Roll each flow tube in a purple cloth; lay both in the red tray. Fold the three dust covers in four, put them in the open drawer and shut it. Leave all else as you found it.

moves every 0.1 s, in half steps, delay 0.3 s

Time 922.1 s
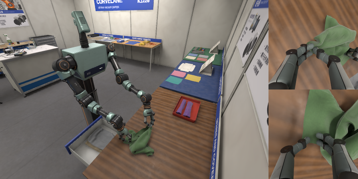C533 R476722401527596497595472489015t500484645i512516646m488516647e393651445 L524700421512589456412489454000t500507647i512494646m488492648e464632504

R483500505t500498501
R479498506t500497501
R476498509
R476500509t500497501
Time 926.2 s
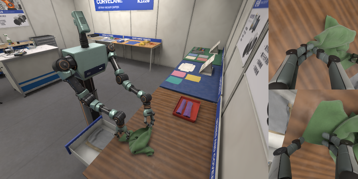C533 R468718406503600500600497497047t500468646i512532646m488531647e397650447 L524700421512589456412489454000t500507647i512494646m488492648e464632504

R500506504498466501500
R498506507498466501500
R500506506500468500500m500501500
R500504504500482500500
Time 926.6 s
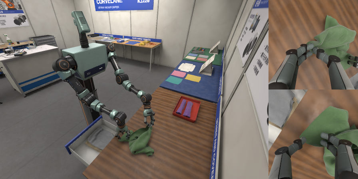C533 R468719406502600501597498523040t500471645i512529646m488528646e399649446 L524700421512589456412489454000t500507647i512494646m488492648e464632504

R498504501500494500500
R498504501
R498504501
R498506501
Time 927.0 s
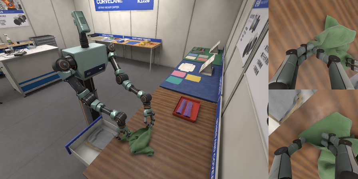C533 R468721407502600501592498540043t500469646i512530647m488529647e399649446 L524700421512589456412489454000t500507647i512494646m488492648e464632504

R498504501
hold
R499498503
hold
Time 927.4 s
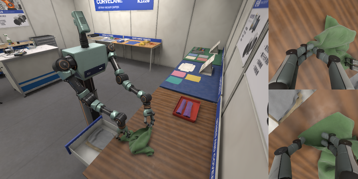C533 R468723407502600501591498540043t500469646i512530647m488530647e399649446 L524700421512589456412489454000t500507647i512494646m488492648e464632504

hold
Rt500505500i500495500m500495500
Ri500494500
Rt500505500m500495500
Rt500505500i500494500m500494500
Rt500505500i500494500m500495500
Rt500505500i500494500m500494500
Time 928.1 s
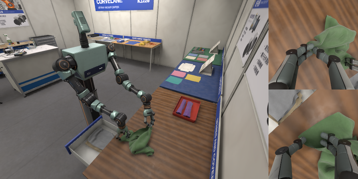C533 R468723407502600501592498540037t500473646i512527647m488526647e399649446 L524700421512589456412489454000t500507647i512494646m488492648e464632504

Rt500505500i500494500m500494500
Rt500505500i500494500m500494500
Rt500505500i500494500m500494500
Rt500505500i500494500m500494500
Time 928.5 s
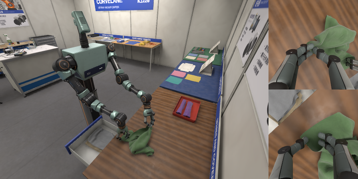C533 R468723407502600501592498540025t500478646i512520647m488520647e399649446 L524700421512589456412489454000t500507647i512494646m488492648e464632504

Rt500505500i500494500m500494500
Rt500505500i500494500m500494500
Rt500506500i500494500m500494500
Rt500506500i500493500m500494500
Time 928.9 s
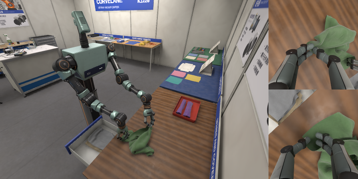C533 R468723407502600501592498540012t500484646i512513647m488514647e399649446 L524700421512589456412489454000t500507647i512494646m488492648e464632504

Rt500506499i500493499m500494499
Rt500506499i500493499m500494499
R498500501t500506500m500495500
Rm500496500
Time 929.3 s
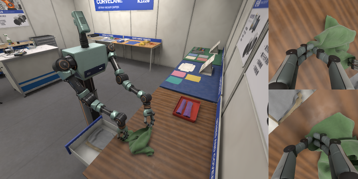C533 R469723407502600501592498540000t500491646i512506648m488506647e399649446 L524700421512589456412489454000t500507647i512494646m488492648e464632504

Rt500502499m500498499
Rt500512494i500489495m500490495
Rt500521488i500482491m500482491
Rt500526483i500478487m500478487
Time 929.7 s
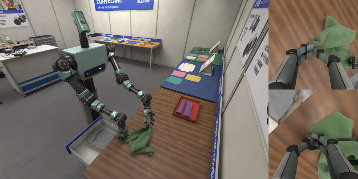C533 R469722407502600501592498540000t500494647i512503647m488503648e399649446 L524700421512589456412489454000t500507647i512494646m488492648e464632504

Ri500480488m500479488
hold
R499498503t500522486i500483490
hold
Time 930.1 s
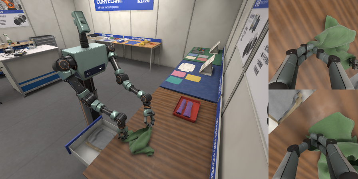C533 R469723407502600501592498540000t500498645i512500646m488500646e399649446 L524700421512589456412489454000t500507647i512494646m488492648e464632504

hold
R501498502t500521486
hold
hold
hold
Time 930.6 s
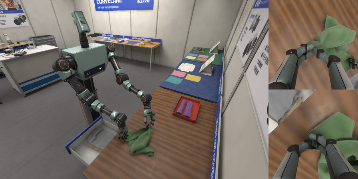C533 R469723407502600501592498540000t500500644i512497645m488499646e399649446 L524700421512589456412489454000t500507647i512494646m488492648e464632504

hold
hold
R499500503
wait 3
R501498502
hold
hold
R498500501
hold
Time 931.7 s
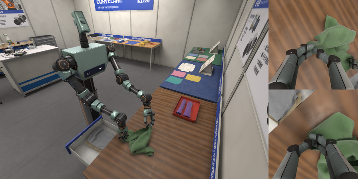C533 R469723408502600501592498540000t500500643i512497645m488499645e400648446 L524700421512589456412489454000t500507647i512494646m488492648e464632504

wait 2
R498498501
Rt500510492i500494495m500493494
R499496503t500487500i500517501m500513500
Rt500471502i500531502m500527501
R499494503i500528502m500531502
Rt500475502i500524501m500526501
R496494501i500514500m500514500
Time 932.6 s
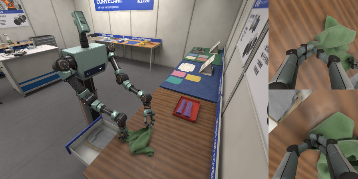C533 R469723408502600501592498540000t500498642i512500644m488501645e400648446 L524700421512589456412489454000t500507647i512494646m488492648e464632504

R496492501500498500500
R496492501500496500500
R497494503500496500500
R499494503500496500500
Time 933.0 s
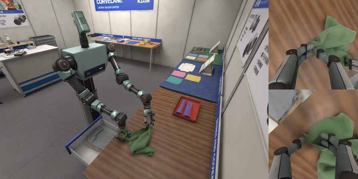C533 R469722408502600501592498540047t500467645i512530646m488532646e400649446 L524700421512589456412489454000t500507647i512494646m488492648e464632504

R498492501500496500500
R498492501498496501500
R496492501498496501500
R497492503500496500500
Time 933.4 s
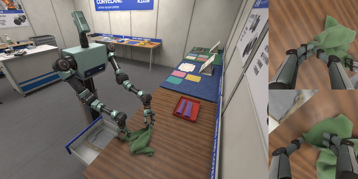C533 R469721408502600501590498543052t500465645i512534646m488534646e399649447 L524700421512589456412489454000t500507647i512494646m488492648e464632504

R497494503
R497496503500498500500
hold
hold
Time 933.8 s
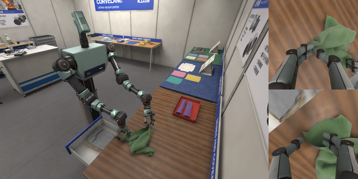C533 R469720408502600500589498546052t500465645i512534646m488534646e399649447 L524700421512589456412489454000t500507647i512494646m488492648e464632504

R498500501500488500500
R496502501500476500500
R496502501500470500500
R494504502500470500500
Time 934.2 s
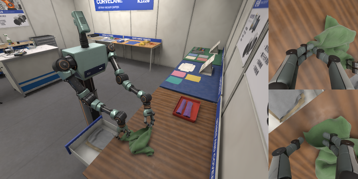C533 R468720408501600501589498546052t500465645i512534646m488534646e399649447 L524700421512589456412489454000t500507647i512494646m488492648e464632504

R494504502498470501500
R494504502498470501500
R496502501500470500500
R496502501500474500500
